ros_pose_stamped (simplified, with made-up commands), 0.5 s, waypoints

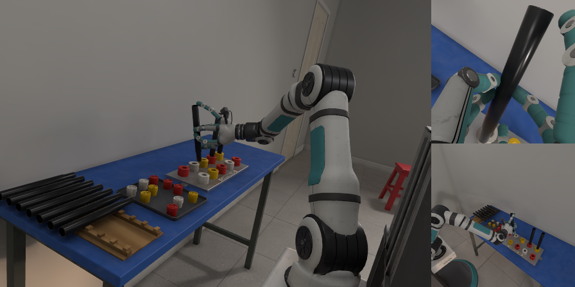R 623 -365 194, 96 21 -20, 12 -92 -38, 66, tips 0 -18 146, 97 -32 140, 12 17 147, -50 68 147, -17 -6 147. Base. Camera 46 652 475, 42 -87 -26, -87 -47 17
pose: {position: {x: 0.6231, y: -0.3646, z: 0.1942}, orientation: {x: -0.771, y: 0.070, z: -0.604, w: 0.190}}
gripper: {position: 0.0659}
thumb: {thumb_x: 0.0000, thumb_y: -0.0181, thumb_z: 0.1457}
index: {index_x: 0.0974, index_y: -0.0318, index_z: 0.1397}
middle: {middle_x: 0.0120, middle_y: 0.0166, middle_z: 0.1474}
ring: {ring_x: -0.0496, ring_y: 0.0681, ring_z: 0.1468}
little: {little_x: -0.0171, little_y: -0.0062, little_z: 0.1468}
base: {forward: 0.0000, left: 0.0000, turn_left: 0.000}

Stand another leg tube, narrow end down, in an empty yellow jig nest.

pose: {position: {x: 0.6373, y: -0.4760, z: 0.1899}, orientation: {x: -0.692, y: 0.183, z: -0.656, w: 0.241}}
gripper: {position: 0.0510}
thumb: {thumb_x: 0.0000, thumb_y: -0.0127, thumb_z: 0.1431}
index: {index_x: 0.0975, index_y: -0.0319, index_z: 0.1397}
middle: {middle_x: 0.0033, middle_y: 0.0034, middle_z: 0.1391}
ring: {ring_x: -0.0496, ring_y: 0.0682, ring_z: 0.1467}
little: {little_x: -0.0113, little_y: -0.0027, little_z: 0.1437}
base: {forward: 0.0002, left: 0.0000, turn_left: 0.000}
